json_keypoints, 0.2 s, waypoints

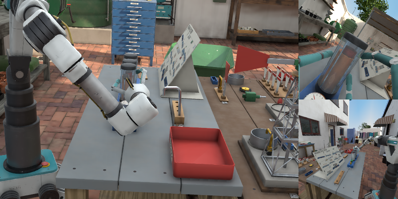R 370 -447 137, 25 97 -1, 97 -25 2, 69, tips 0 -49 199, 32 21 199, -29 20 199. Base. Camera -129 -1680 574, 40 85 -36, 91 -40 6
{"arm": {"points": [339.9, -563.4, 138.4, 326.8, -436.1, 136.1, 412.7, -458.2, 137.8], "thumb": [0.0, -48.5, 199.0], "index": [32.3, 20.7, 198.9], "middle": [-29.4, 19.6, 198.7]}, "base": [0.0, 0.0, 0.000]}

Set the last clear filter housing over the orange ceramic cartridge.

{"arm": {"points": [339.8, -563.2, 139.3, 312.3, -432.3, 136.5, 427.0, -461.7, 138.9], "thumb": [0.0, -60.8, 199.0], "index": [47.6, 27.8, 198.9], "middle": [-48.2, 28.7, 198.7]}, "base": [0.1, -0.6, 0.000]}
